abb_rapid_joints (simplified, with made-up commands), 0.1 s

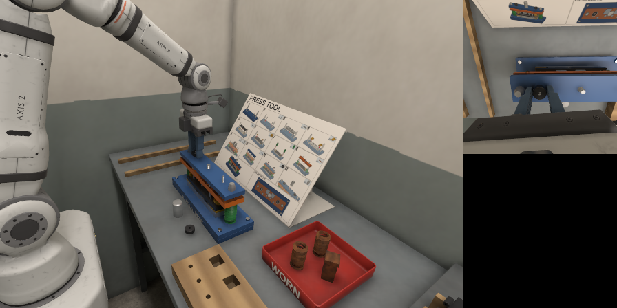R joints -17 11 114 1 55 -169, 481 128 143, 0 1 -100, 9 -100 -1, 28. Torso joints 410. Base. Camera 187 -529 490, 48 76 -44, 85 -52 4
MoveAbsJ [-16.8,10.9,113.8,0.5,55.0,-168.5], v10, fine, tool0;
g_MoveTo 28.2;
Set_torso [409.7];
Set_base [0.0,0.0,0.0];

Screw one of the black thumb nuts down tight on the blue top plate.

MoveAbsJ [-16.8,10.9,113.7,0.5,55.0,-168.4], v10, fine, tool0;
g_MoveTo 0.4;
Set_base [0.2,0.0,0.0];
